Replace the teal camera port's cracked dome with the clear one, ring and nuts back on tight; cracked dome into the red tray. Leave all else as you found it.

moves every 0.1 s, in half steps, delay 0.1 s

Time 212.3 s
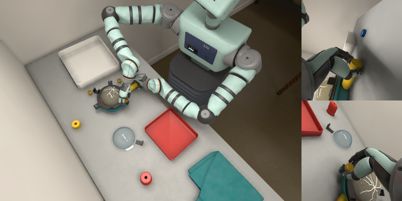C561 R470723375501600500443501418032t513517604i518562606m503562605e452658461 L477740408447585498557534426025t515481604i520444605m506443605e569703344

R501496497499606503500
R502496499502606503500e539472401
R503494501502584503500
R503494501502542503500
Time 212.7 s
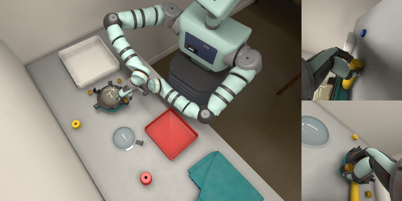C561 R469723374501600499402501481033t513517604i518562606m503562605e457654443 L477740408447585499557534426025t515481604i520444605m506443605e569703344

hold
R501496502501502502500 Lt507447462i495535480m498522489
hold
Lm499521490
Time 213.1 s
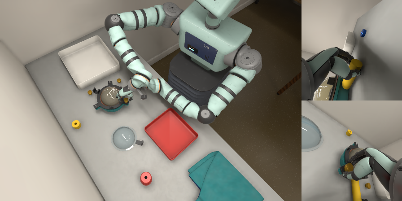C561 R469723374500600499400500492033t513517604i518562606m503562605e460652438 L477740409447585499557534426025t514481604i520444605m502443605e569703345

Rt500505500i500494500m500494500 Lm503517493
hold
R503498498t500505500i500493500
Rt500504500i500493500m500494500
